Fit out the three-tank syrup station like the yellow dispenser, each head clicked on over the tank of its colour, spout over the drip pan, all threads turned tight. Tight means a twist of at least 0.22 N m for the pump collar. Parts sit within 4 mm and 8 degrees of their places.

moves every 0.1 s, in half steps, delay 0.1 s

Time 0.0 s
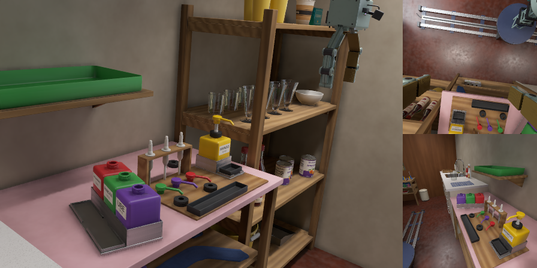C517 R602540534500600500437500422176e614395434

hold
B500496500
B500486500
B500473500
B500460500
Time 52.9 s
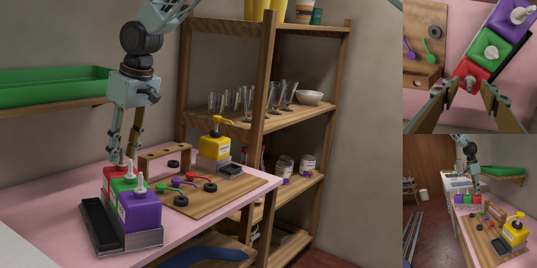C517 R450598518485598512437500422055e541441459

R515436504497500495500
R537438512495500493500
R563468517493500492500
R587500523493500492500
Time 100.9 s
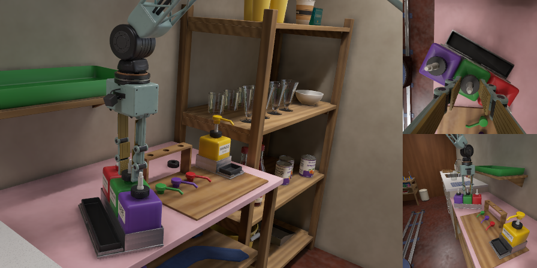C517 R459602498500600500433500574045e538441454

R500504497500582500500
R500504497499582502500
R501504498499582502500
R501504498500584500500
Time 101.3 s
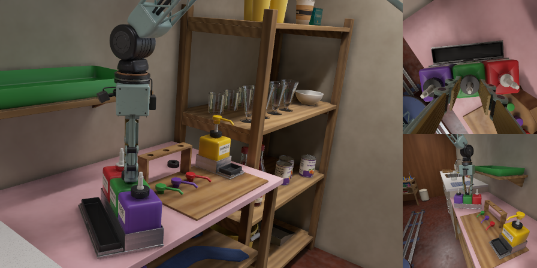C517 R459602498500600500487500599045e538441454

R498502499500574500500
R498502499500542500500
hold
hold
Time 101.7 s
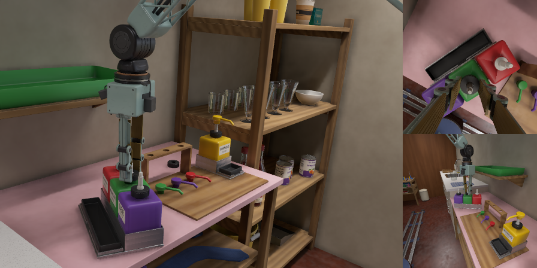C517 R459602498500600500528500596045e537441454

R500502500500500500510
hold
hold
hold
hold
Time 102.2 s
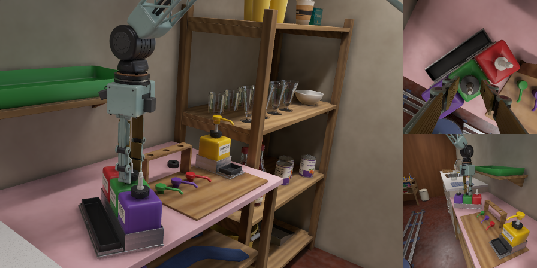C517 R459602498500600500528500596055e537441454

R500500500500476500500
R500500500500442500500
R500500500500424500500
R500500500500420500500
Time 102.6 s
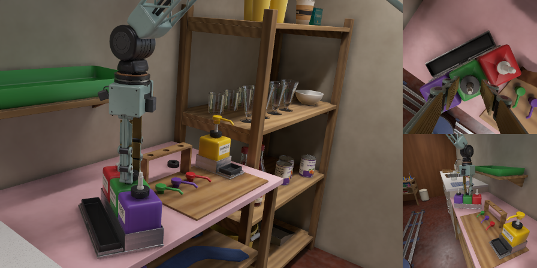C517 R459602498500600500509500600055e537441454

R500500500500418500500
R500500500500418500500
R500500500500420500500
R500500500500420500500
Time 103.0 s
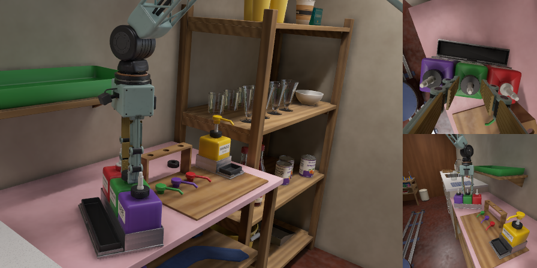C517 R459602498500600500444500583055e537441454

R500500500500418500500
R500498500500418500500
R500500500500418500500
R500500500500420500500
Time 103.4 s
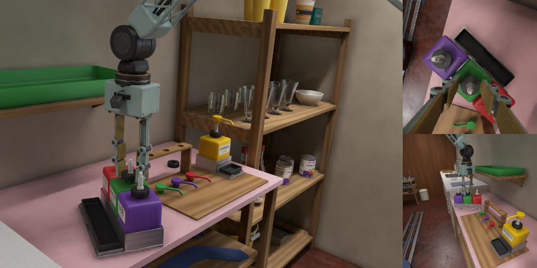C517 R459602498500600500406500535055e538441454

R500500500498420499500
R500500500498420499500
R500500500500418500500
R500500500500418500500
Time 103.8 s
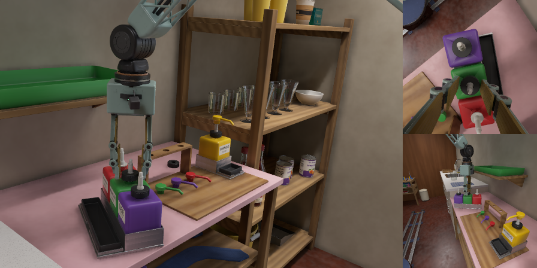C517 R459602498500600500402500483055e537441454

R500498500500418500500
R500500500500420500500
R500500500500420500500
R500500500500418500500
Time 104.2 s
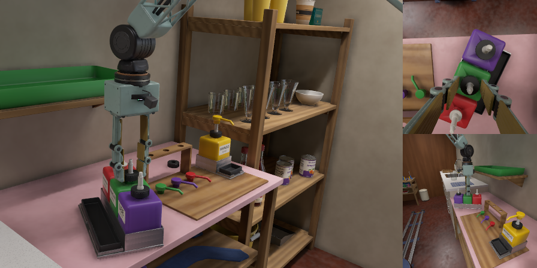C517 R459602498500600500435500424055e538441454

R500500500500418500500
R500500500500420500500
R500500500500420500500
R500500500500418500500
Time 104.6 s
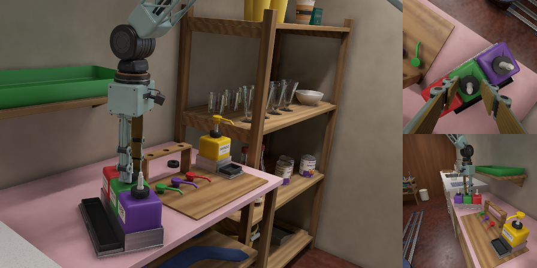C517 R459602498500600500491500400055e538441454

R500500500500418500500
R500500500500420500500
R500500500500420500500
R500500500500418500500
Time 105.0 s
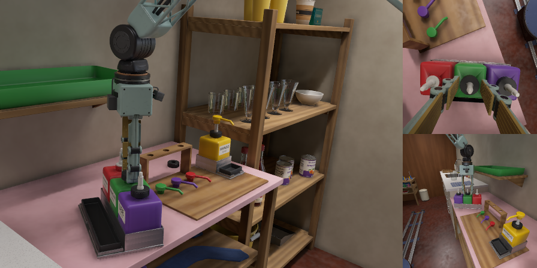C517 R459602498500600500543500410055e537441454

R500500500500418500500
R500500500500426500500
R500500500500454500500
R500500500500482500500
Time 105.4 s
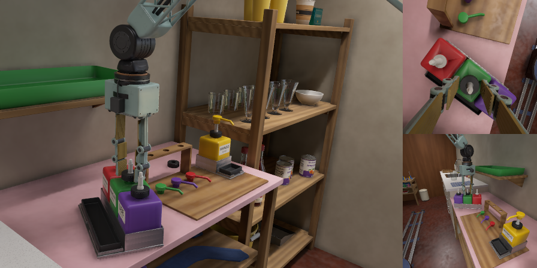C517 R459602498500600500586500449055e537441454

R500500500500498500500
hold
R500500500500502500460
R500500500500500500460
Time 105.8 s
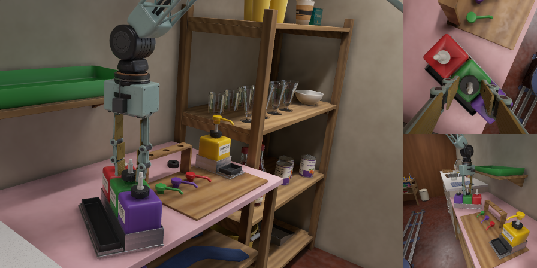C517 R459602498500600500590500456055e537441454

R500500500500500500460
R501500498500500500460
R501500498500500500490
R501500498500500500490
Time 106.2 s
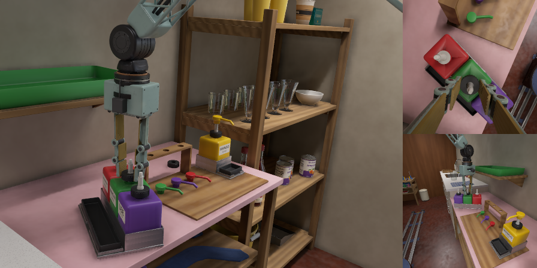C517 R459602498500600500590500456044e537441454

R501500498500506500490
R501500498500534500500
R501500498500566500500
R501500498500580500500
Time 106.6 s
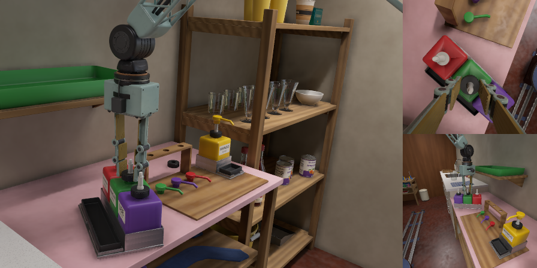C517 R459602498500600500581500442044e537441454

R501500498500582500500
R501500498500582500500
R501500498500582500500
R501500498502582501500
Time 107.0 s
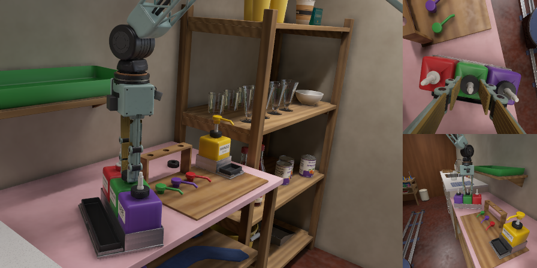C517 R459602498500600500540500408044e537442454

R501500498502584501500
R501500498500584500500
R501500498500582500500
R501500498501582498500
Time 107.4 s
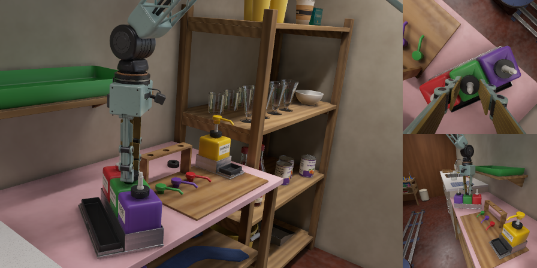C517 R459602498500600500480500402044e537442454

R501500498501584498500
R501500498501584498500
R501500498500582500500
R501500498501582498500
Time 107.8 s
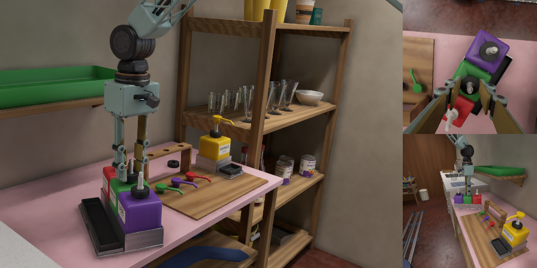C517 R459602498500600500427500432044e537442454

R501500498501582498500
R501500498500582500500
R501500498500582500500
R501500498501582498500
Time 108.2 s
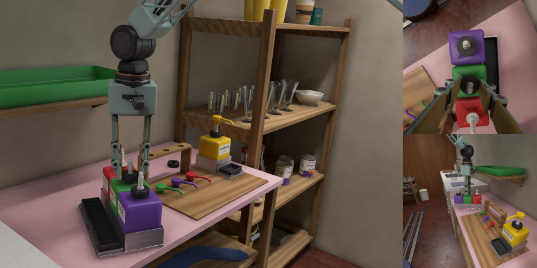C517 R459602498500600500401500485044e538441454

R501500498500582500500
R501500498500584500500
R501500498498584499500
R501500498500582500500
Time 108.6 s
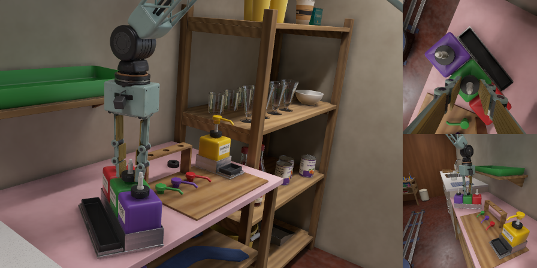C517 R459603498500600501411500545044e537441454

R501500498500582500500
R501500498498582499500
R501500498499582502500
R501500498500582500500
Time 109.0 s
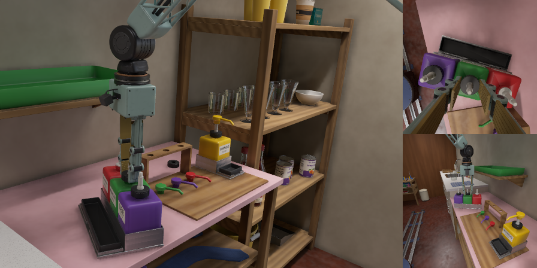C517 R459603498500600500453500588044e537441454

R501500498498582499500
R501500498500584500500
R501500498500570500500
R501500498500538500500
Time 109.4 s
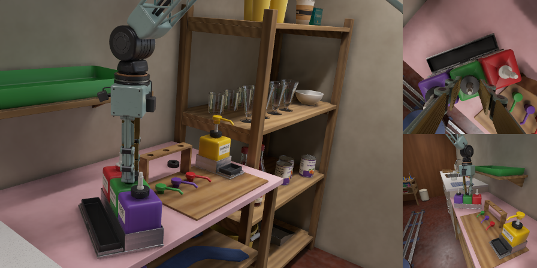C517 R459603498500600501512499599044e537441454

hold
hold
R501500498498500499511
hold
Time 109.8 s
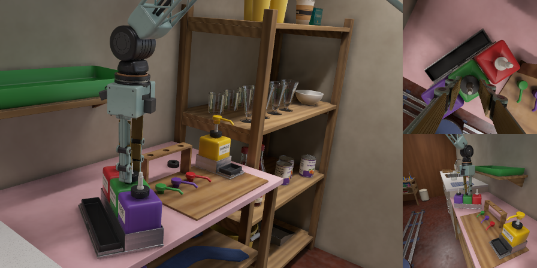C517 R459603498500600500529500596044e537442454

hold
R500500500
R499500502500496500500
R500500500500472500500
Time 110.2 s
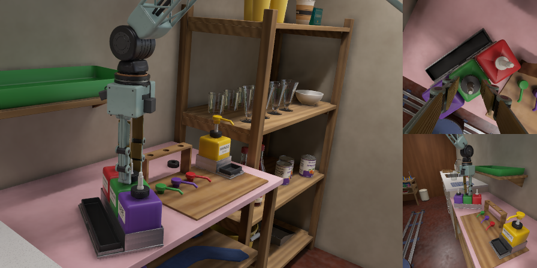C517 R459603498500600500529500596055e537442454

R500500500500440500500
R500500500500422500500
R500500500500418500500
R500500500500418500500
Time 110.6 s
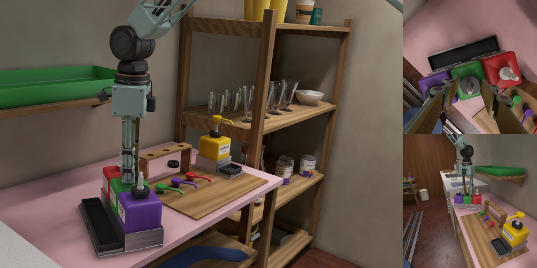C517 R459603498500600500484500599055e537442454

R500500500500420500500
R500500500500420500500
R500500500500418500500
R500500500500418500500
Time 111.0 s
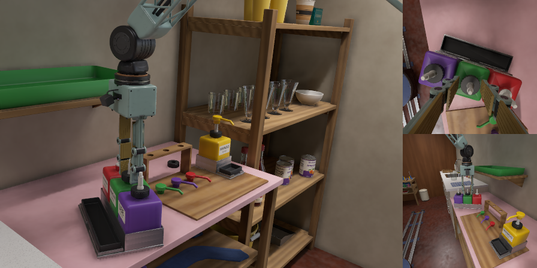C517 R459603498500600500430500572055e537441454

R500500500500420500500
R500500500500420500500
R499500502500418500500
R500500500500418500500
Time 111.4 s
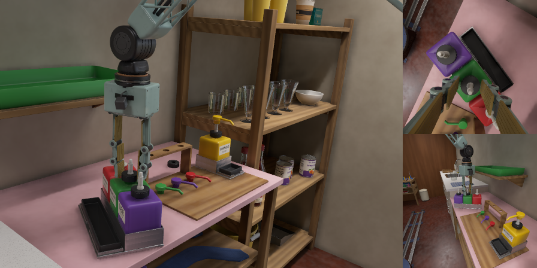C517 R459603498500600500402500519055e537441454

R500500500500420500500
R500500500500420500500
R500500500500420500500
R500500500500418500500
